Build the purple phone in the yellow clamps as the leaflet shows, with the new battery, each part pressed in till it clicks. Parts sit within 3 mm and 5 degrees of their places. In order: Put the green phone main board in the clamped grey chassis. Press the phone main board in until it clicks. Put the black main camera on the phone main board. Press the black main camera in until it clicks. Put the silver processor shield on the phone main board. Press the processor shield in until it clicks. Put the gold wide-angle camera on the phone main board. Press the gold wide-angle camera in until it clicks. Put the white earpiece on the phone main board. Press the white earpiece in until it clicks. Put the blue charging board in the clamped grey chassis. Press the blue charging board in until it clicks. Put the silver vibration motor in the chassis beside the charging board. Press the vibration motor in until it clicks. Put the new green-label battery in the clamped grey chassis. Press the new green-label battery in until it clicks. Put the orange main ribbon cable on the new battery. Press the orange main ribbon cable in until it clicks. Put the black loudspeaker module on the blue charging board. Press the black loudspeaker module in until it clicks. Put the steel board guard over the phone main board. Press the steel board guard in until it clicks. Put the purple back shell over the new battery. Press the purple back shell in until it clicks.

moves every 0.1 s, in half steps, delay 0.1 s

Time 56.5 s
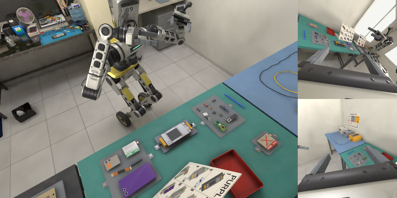C550 R503591411598521497501480402110e419637382 L543618489488513402409460505110e556679565

hold
B500500496
B501500485
B502500470
B503500456
R498500499 L499500497 B503500444
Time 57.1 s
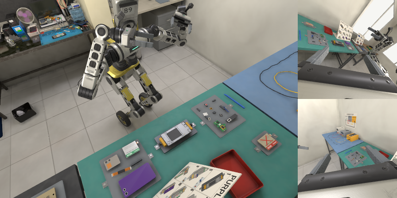C550 R498591408597521490495480402110e414637383 L543618483482513403409460511110e559679560

B504500436
R498500499 B504500432
B504499430
B504499432
R498500499 B504500437
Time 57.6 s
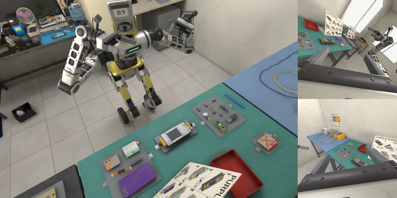C550 R472591397592521466470480407110e386637394 L535618458458513410415460534110e570679530

B504500446
B503500457
B502500470
R502500501 B501500485
R504500502 L503500503 B504500497
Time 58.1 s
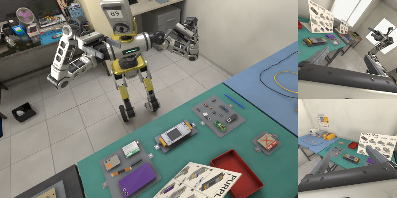C550 R455591393585521451455480413110e367637407 L527618443443513419422460548110e574679505

B514500505
B527500510
R502502494 B540501514
B551501517
B557501519
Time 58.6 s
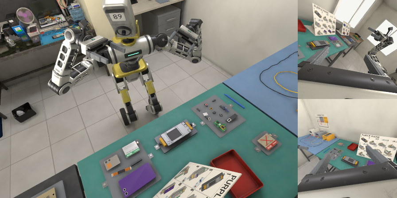C550 R463591381586521454458480412110e373637395 L534618433446513417420460545110e577679497

B560501519
B559501519
B555501518
B547501516
B536500513
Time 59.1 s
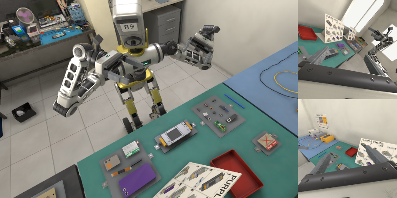C550 R485591352589521460464480409110e394637359 L551618409452513413417460539110e590679477

B524500508
L497498501 B511500503
hold
hold
hold
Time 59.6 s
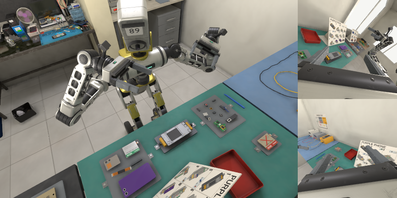C550 R491591345590521462466480408110e402637347 L556618403454513412416460538110e595679469

hold
hold
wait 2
L499500497
L497502492503502499500
L496504490504504500500e504492491
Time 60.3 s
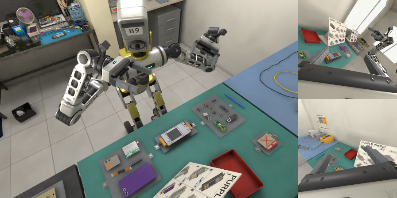C550 R491591345590521462466480408110e401637347 L556618403454514412416460538110e595679470

L493504486506504500500e505490487
L492506482509504499500e506486485
L491508479512504498500e509482484
L488510476512504498500e510480482
L487512473514504497500e510478480
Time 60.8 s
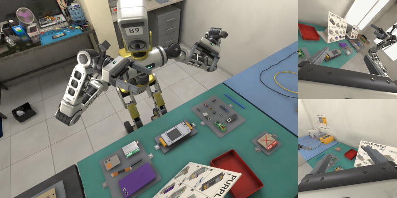C550 R491591345590521462466480408110e401637347 L554620398451521416418457538110e596675466

L489516469517504496500e510474480
L488518467517504496500
L488522467518504494500
L490524466520502493500
L493528465523498492500e511462485
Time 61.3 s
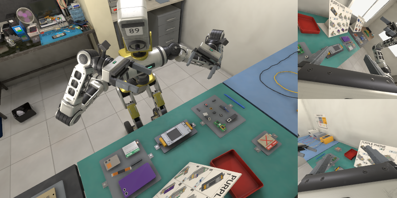C550 R491591345590521462466480408110e402637347 L550625389449537423417455534110e599668461

L495532465524496490500e511458489
L500534468524496490500e509462489
L505538467524494488500e507460488
L510540470525492487500e506458490
L516542472525488487500e506456496
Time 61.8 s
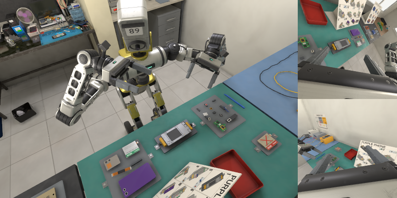C550 R491591345590521462466480408110e402637347 L550634379457559432412458520110e601657456

L523542475523486486500e504454500
L531542478523486486500e503456499
L537542483523484486500e503460499
Re503502499 L544542488523480486500e501460503
L549538492521480485500e500460506
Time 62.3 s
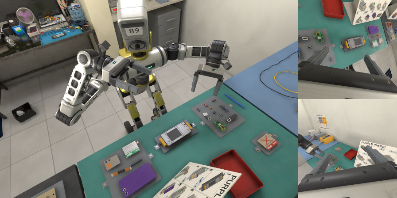C550 R491591345590521462466480408110e401637347 L558646373475578443405468498110e602645456

L552536496520480484500e498464504
L555534499519478486500e499466508
L557530504516478487500e498468510
L555526508516480487500e498472510
L554522510515480489500e498474510
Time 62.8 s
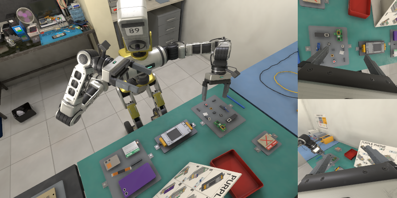C550 R491591345590521462466480408110e402637347 L573656373496590456405483474110e602636458

L554518512513482490500e497476512
L548516514511482489500e497478512
L542512513510484491500e498484510
L538510514508486492500e498486510
L532508511507488494500e499488508
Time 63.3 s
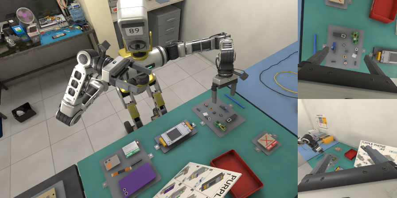C550 R491591345590521462466480408110e402637347 L587660376511594467410495457110e602629460

L525506508504492495500e498492504
L517504507503494497500e498494504
L511502505
hold
hold
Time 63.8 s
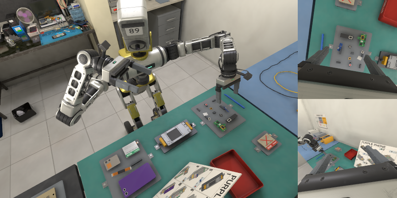C550 R491591345590521462466480408110e402637347 L592662378516594471413500451110e601627462

hold
hold
hold
L497500501
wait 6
L497502492501498498460
L491506481501498498460
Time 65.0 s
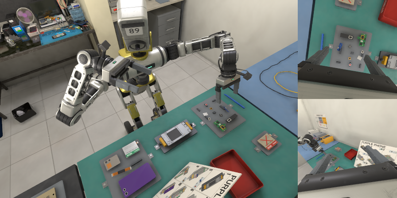C550 R491591345590521462466480408110e402637347 L592662378516594471413500452110e601627462

L478520458500500500460
L469534435498498499467
L462544424496496498500
L462550426
L473550445498498499500
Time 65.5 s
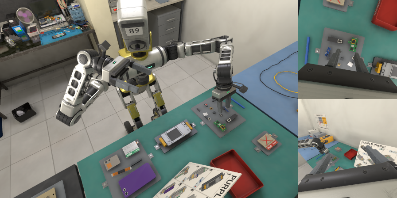C550 R491591345590521462466480408110e402637347 L584670363518594470414500449044e599627449

L485546468
L495530487498500499500
L499516497
L499506502
hold
